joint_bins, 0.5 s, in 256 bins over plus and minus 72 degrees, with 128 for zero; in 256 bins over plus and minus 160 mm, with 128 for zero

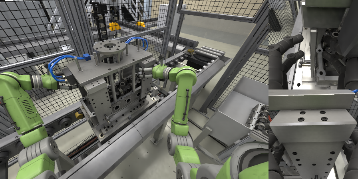R joints 17 17 29 102 75 -100 98, 663 -186 456, 84 48 -26, 50 -87 0, 110, tips 18 -63 146, 18 63 146, -18 63 146, -18 -63 146. L joints 26 37 20 79 118 -129 91, 649 214 433, 46 -81 -37, -87 -49 0, 38, tips 18 27 146, 18 -27 147, -18 -27 147, -18 27 147. Torso joints 601. Base. Head -11 42. Camera 116 -14 797, 73 -14 -67, -18 -98 0

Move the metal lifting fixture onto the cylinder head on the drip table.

127 129 127 126 126 129 127 218 128 131 128 128 125 128 128 125 128 128 131 128 127 128 128 128 126 130 127 73 128 126 128 128 130 128 128 130 128 128 126 128 128 128 128 128 128 128
